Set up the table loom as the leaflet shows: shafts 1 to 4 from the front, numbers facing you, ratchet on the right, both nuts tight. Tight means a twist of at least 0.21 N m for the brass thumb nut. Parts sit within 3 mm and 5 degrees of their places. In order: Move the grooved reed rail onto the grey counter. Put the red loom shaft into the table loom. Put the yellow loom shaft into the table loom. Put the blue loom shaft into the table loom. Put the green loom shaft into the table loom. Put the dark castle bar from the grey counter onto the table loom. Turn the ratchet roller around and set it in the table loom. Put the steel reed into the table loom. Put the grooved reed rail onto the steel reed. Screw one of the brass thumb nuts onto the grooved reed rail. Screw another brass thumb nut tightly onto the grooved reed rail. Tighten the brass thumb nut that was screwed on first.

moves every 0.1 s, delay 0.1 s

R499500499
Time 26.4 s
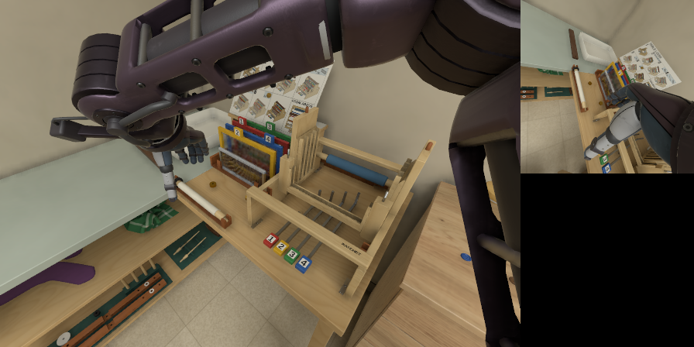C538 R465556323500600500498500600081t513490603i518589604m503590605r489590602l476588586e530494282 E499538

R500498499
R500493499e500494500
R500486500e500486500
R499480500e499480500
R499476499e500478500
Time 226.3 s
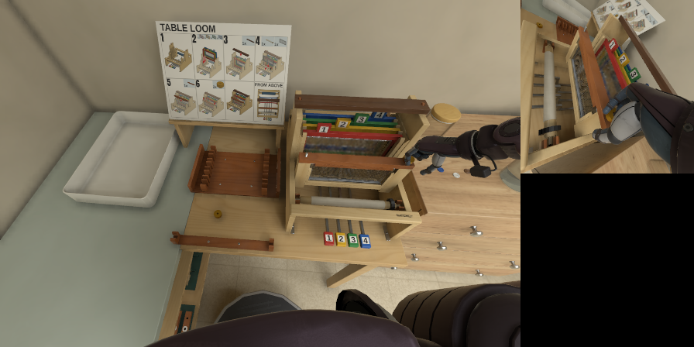C556 R603618339500600500434500575020t512514605i514557604m505537562r491534555l482533550e613550263 E490556

R508500511i498511501
R513501508i498507500
R516500504500501500500
R515500499i498497500
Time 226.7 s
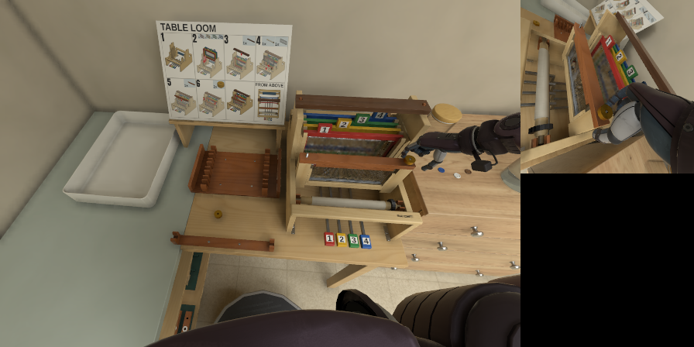C556 R606618342500600500434500575029t512514605i513573606m505537562r491534555l482533550e612549266 E490556

R513499495i498493500
R508499491i499490500
R502499489i501488500
R495500489i502488500
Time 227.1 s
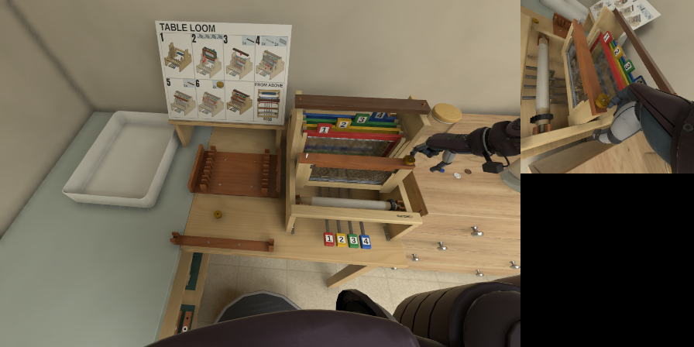C556 R611618341500600500434500575028t512514605i510572605m505537562r491534555l482533550e612550266 E490556

R489500489i502490499
R483499491i502494499
R480499496
R481500501i501504501
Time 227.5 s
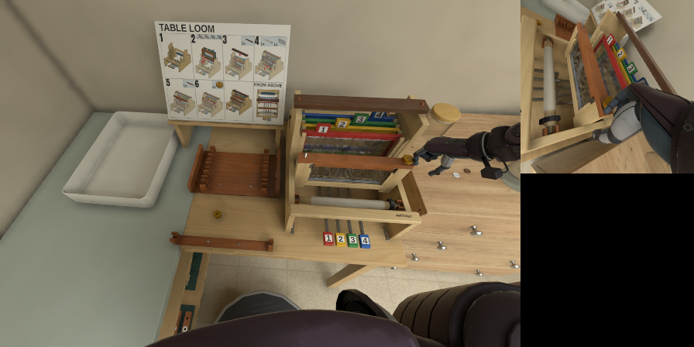C556 R607618338500600500435500576020t512514605i513556604m505537562r491534555l482533550e613550262 E490556

R484501505i500507502
R489501509i500509502
R494500511i499511502
R501500512i498512501
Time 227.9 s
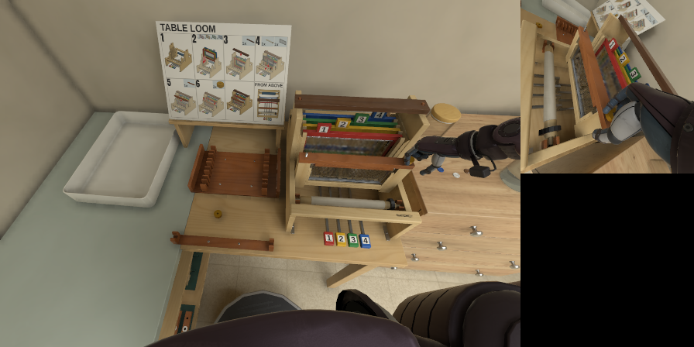C556 R603618339500600500434500575021t512514605i514557605m505537562r491534555l482533550e613549263 E490556

R507500511i498511501
R507500508i498507500
Ri498501500
Ri498498500
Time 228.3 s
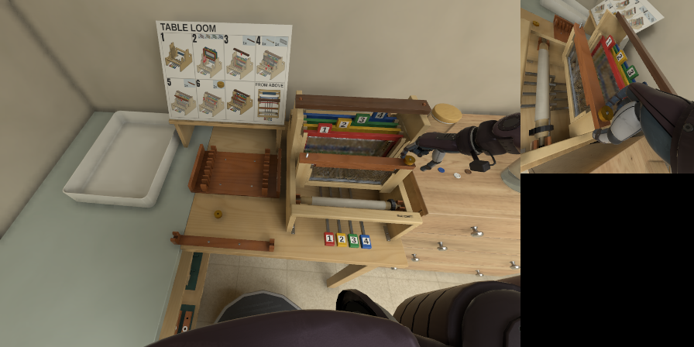C556 R605619342500600499434500575028t512514605i513572606m505537562r491534555l482533550e612550266 E490556

Ri499496500
Ri499494500
Ri500493500
Ri501492499
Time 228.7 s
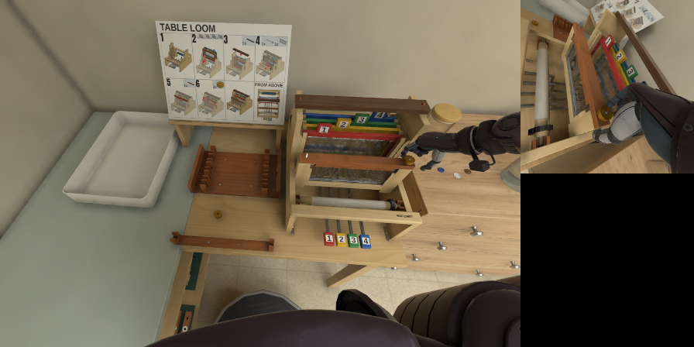C556 R605619342500600500434500575027t512514605i511571606m505537562r491534555l482533550e612550266 E490556

Ri501492499
R501499499i501491499
R503499499i501491499
R505499499i502490499
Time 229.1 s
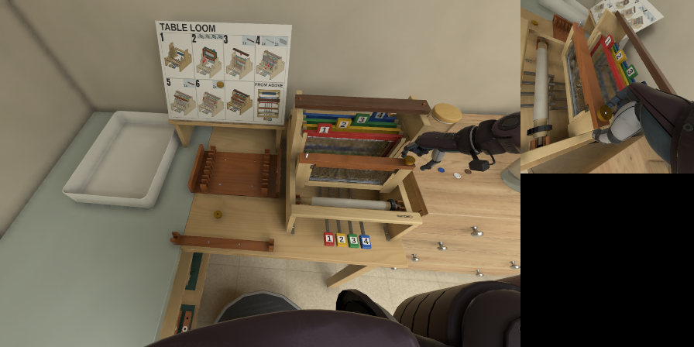C556 R605619342500600500434500575027t512514605i511569605m505537562r491534555l482533550e612550266 E490556

R507499499
R507499499i502489499
R507499498i501488499
R506499496i501487499
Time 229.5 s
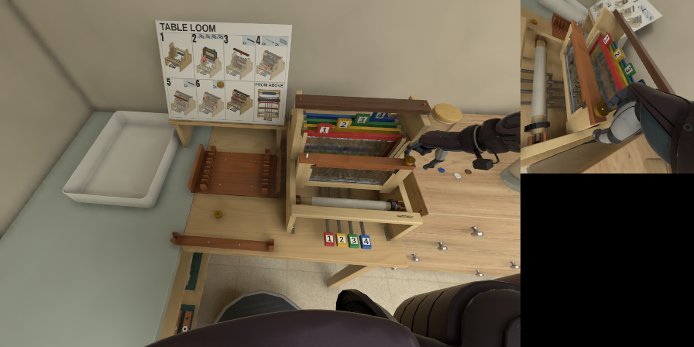C556 R607618343500600500434500575026t512514605i513568605m505537562r491534555l482533550e612550267 E490556

R506499494i501487499
R506500493i502488499
R505500493500499500500i502489499
R502499492
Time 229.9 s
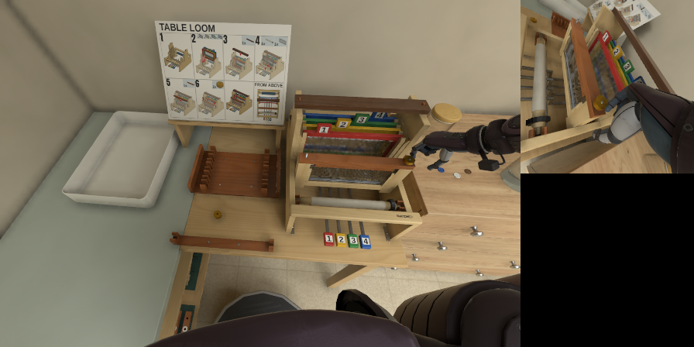C556 R610619342500600500434500575022t512514605i512561605m505537562r491534555l482533550e611550267 E490556

R500499492i501496499
R500499493i500505501
R498500494i499509501
R497500495i499508501
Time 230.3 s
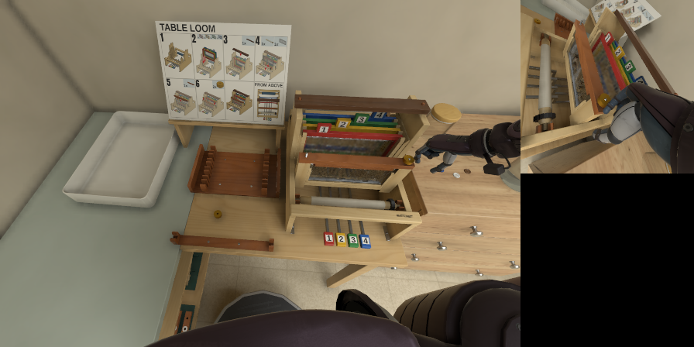C556 R611618340500600500434500575021t512514605i514558605m505537562r491534555l482533550e612550266 E490556

R495500495i499506501
R492499495i500506501
R491499495
R490500497i501507500
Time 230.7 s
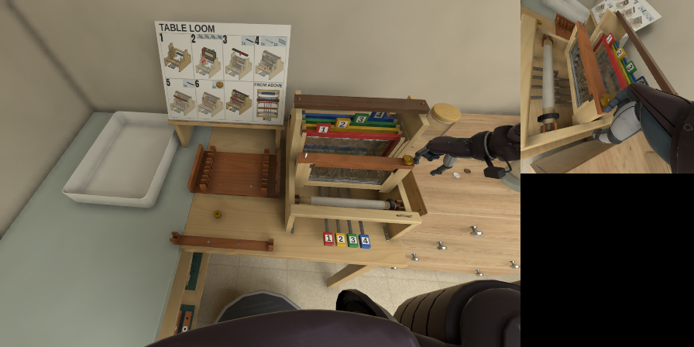C556 R610618338500600500434500575022t512514605i512560605m505537562r491534555l482533550e612550263 E490556

R490500499i501508500
R489500500i501509500
R489500500i501511501
R489500500i501513501
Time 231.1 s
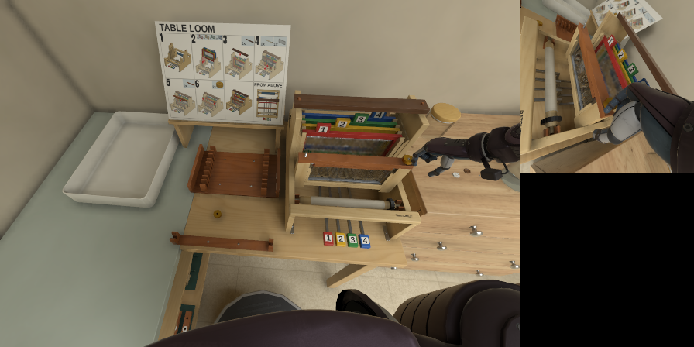C556 R608618337500600500434500575021t512514605i513558604m505537562r491534555l482533550e612549262 E490556

R489500502i501515501
R490500504i500515501
R491500506i499514501
R492500506i499514500
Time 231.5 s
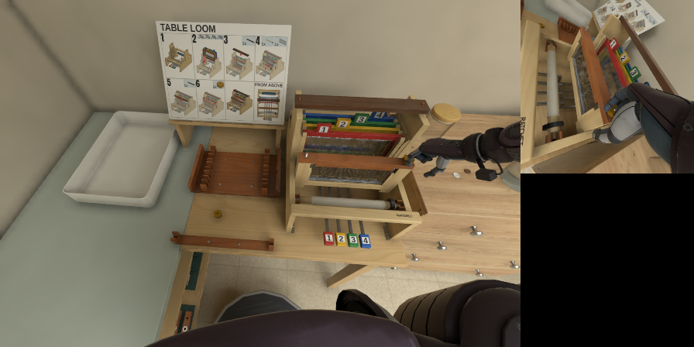C556 R605618337500600500434500575023t512514605i515563605m505537562r491534555l482533550e613549261 E490556

R494500506
R496500505i498499500
R497499505i499492500
R498499505i499490500
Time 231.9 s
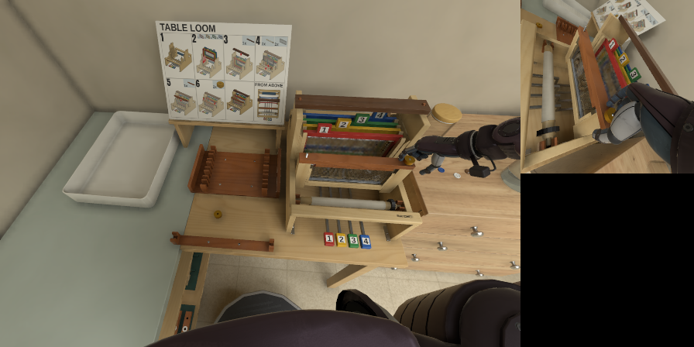C556 R603619339500600500434500575029t512514605i513574605m505537562r491534555l482533550e613549262 E490556

R500499505
R502500505i500496500
R504500504i500497500
R505500504
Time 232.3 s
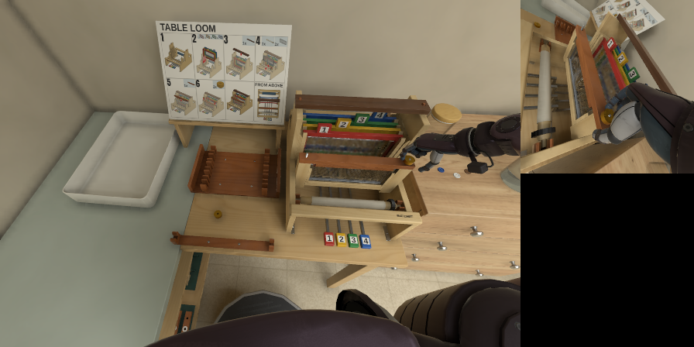C556 R603618341500600500433500575025t512514605i513567606m505537562r491534555l482533550e612550265 E490556

R506500503i499496500
R507500503
R508500501i499493499
R507500499i500492499
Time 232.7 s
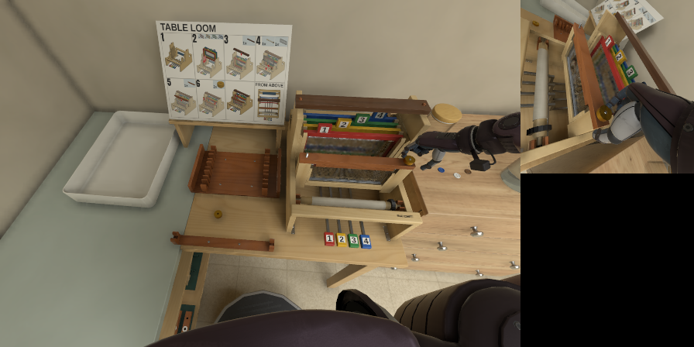C556 R606619343499600500433500575026t512514605i512569606m505537562r491534555l482533550e612550267 E490556

R507500498i500491499
R507500498i500489499
R508500497i500488499
R507500495i501488499
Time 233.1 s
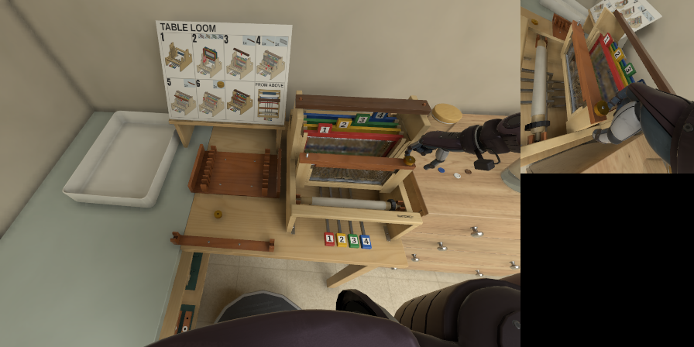C556 R608619343500600500434500575026t512514605i511568605m505537562r491534555l482533550e612550267 E490556

R505499494i502489499
R504499494i502489499
R502499495
Ri501499500
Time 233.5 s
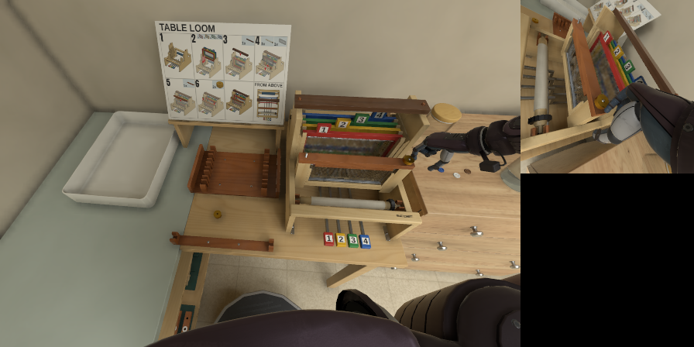C556 R610619342500600500434500575022t512514605i512559605m505537562r491534555l482533550e611550267 E490556

Ri501501501
R498499499i501503501
Ri501504501
R499499500t501497500i501508501
R502497501i500509500
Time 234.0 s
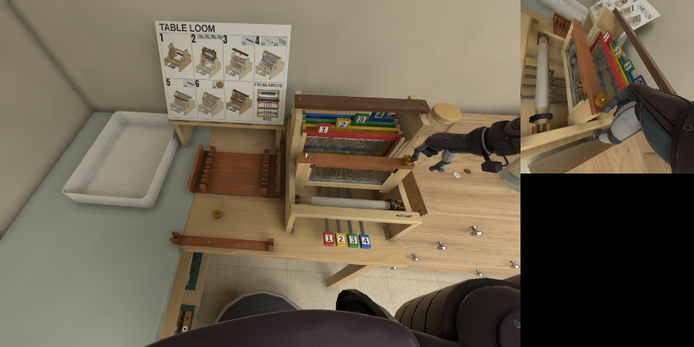C556 R611619342500600500434500575022t512514605i513559605m505537562r491534555l482533550e611550267 E490556

R503493501t500498500i500510500
R503488501
R501481500500502500500i500501500
R499473500500504500500i500498500
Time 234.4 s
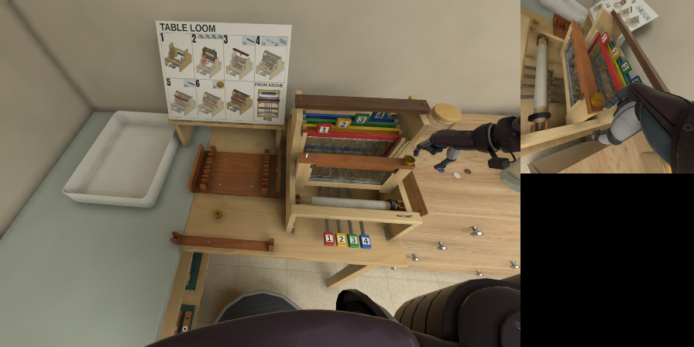C556 R612616342500600500434500575029t513512605i513569605m505537562r491534555l482533550e611550267 E490556

R485474498500504500500
R465484496500503500500
R448493495500503500500
R441497495500503500500
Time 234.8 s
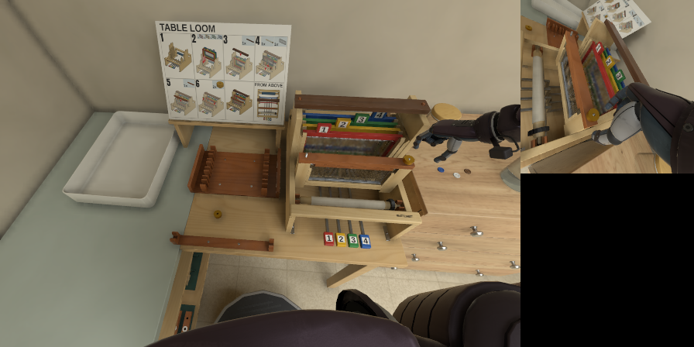C556 R604607342500600500438500578028t512512605i513567605m505537562r491534555l482533550e613548262 E490556

R439499494500503500500
R439500494
R440500494500502501500
R440499494500503501500
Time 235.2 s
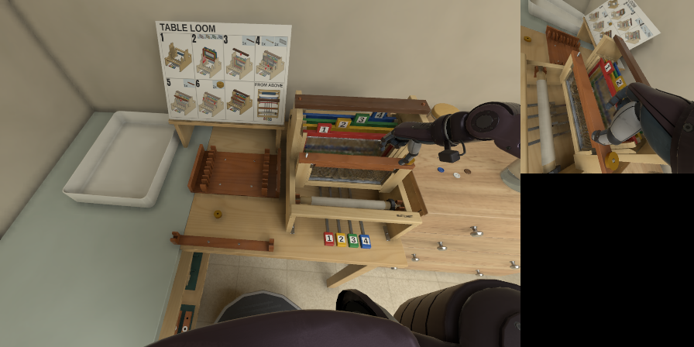C556 R580607339501600500441500580028t512512605i513567605m505537562r491534555l482533550e614548259 E490556

R440499494500503501500
R440500495500503501500
R440500495500503500500e491500530
R439500494500503500500e488499536
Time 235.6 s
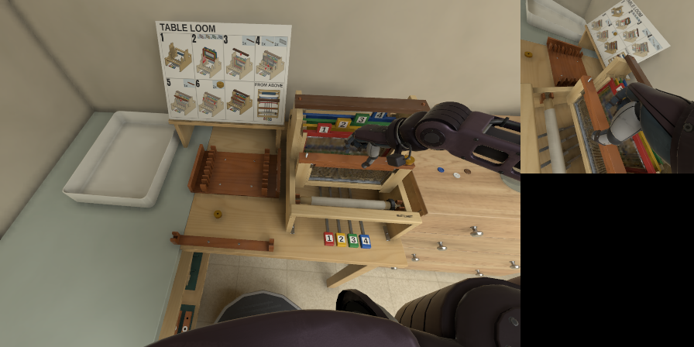C556 R556607337500600500444500583028t512512605i513567605m505537562r491534555l482533550e612549266 E490556

R440499494e483499540
R440500494500502501500e479501542
R441500495500503501500
R441500494499503500500
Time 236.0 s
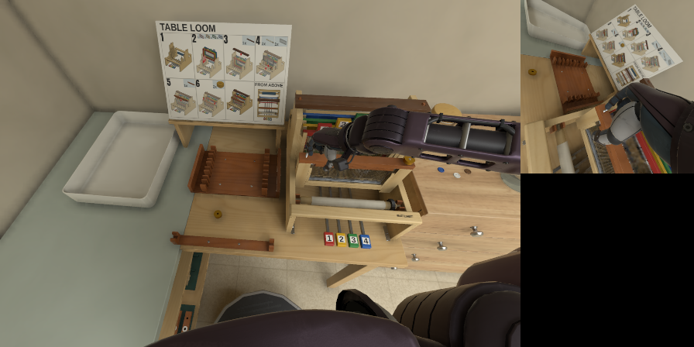C556 R532607334500600500446500584028t512512605i513567605m505537562r491534555l482533550e605548282 E490556

R440499494500503500500
R439499494500503500500
R440500494500503500500e450505543
R440500493e446503539
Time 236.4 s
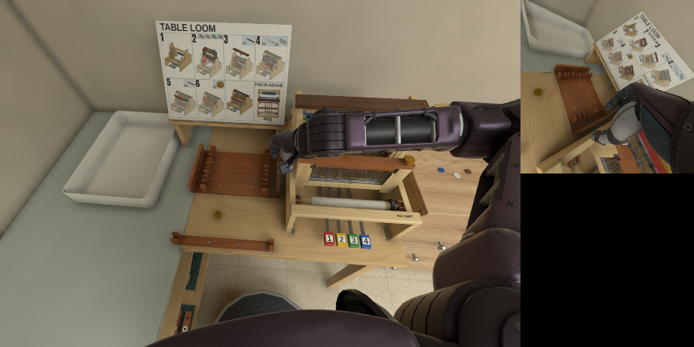C556 R509607332500600500450500587028t512512605i513567605m505537562r491534555l482533550e589551301 E490556

R440500493500502501500e442499534
R441502493500503501500e438492530
R442508494500503500500e438495524
R445516494e439508516
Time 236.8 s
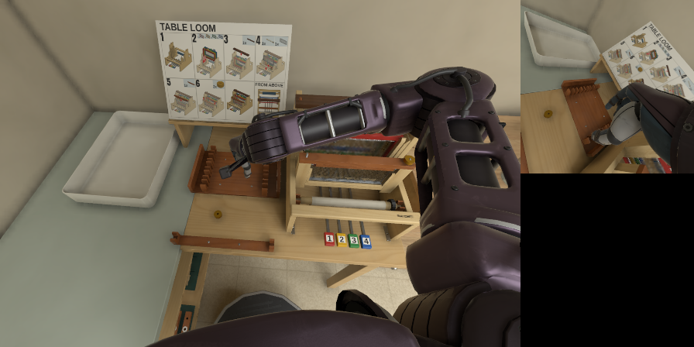C556 R485607329500600499453500588028t512512605i513567605m505537562r491534555l482533550e566549316 E490556

R450526494501502500500e446520509
R459539495e456529503
R469548496e466534498
R480554497500501501500e477537494
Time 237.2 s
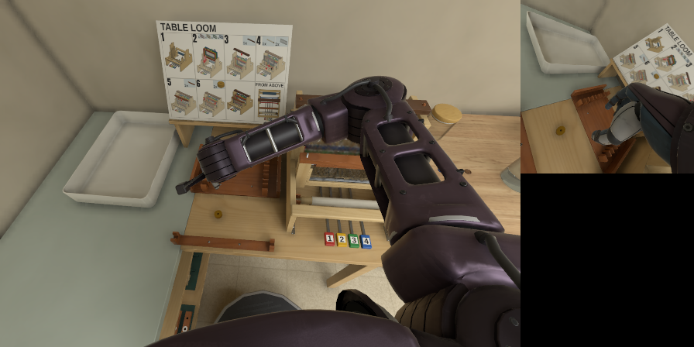C556 R466620328500600500455500590028t512512605i513567605m505537562r491534555l482533550e543556320 E490556

R490558498e485539491
R496559499e491538489
R500560499e493537487
R501561499
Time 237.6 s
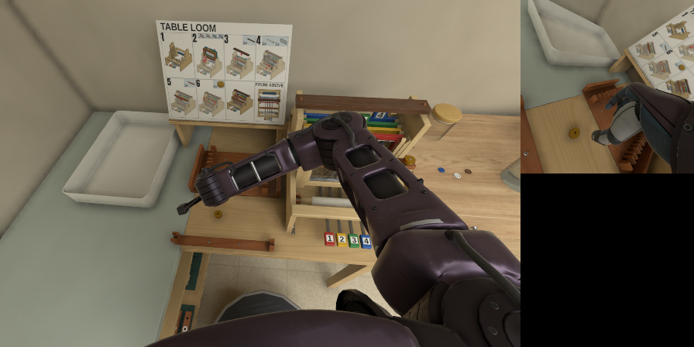C556 R462640327500600499456500590028t512512605i513567605m505537562r491534555l482533550e535571317 E490556

R502555499
R501548499
R502536499e493520488
R501524499
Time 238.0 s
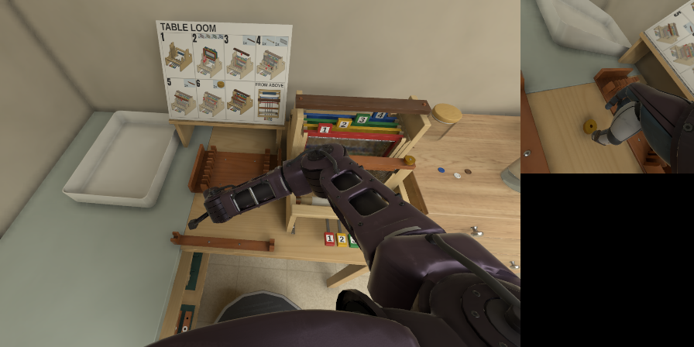C556 R462664327500600499456500590028t512512605i513567605m505537562r491534555l482533550e532585311 E490556

R501513500
R501507500
R500503499
R500501499
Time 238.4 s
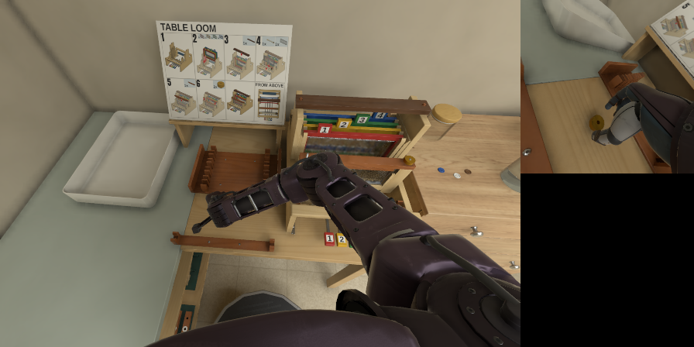C556 R462669327500600500456500590028t512512605i513567605m505537562r491534555l482533550e530588308 E490556

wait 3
R500500499
R500501499
hold
R500500499
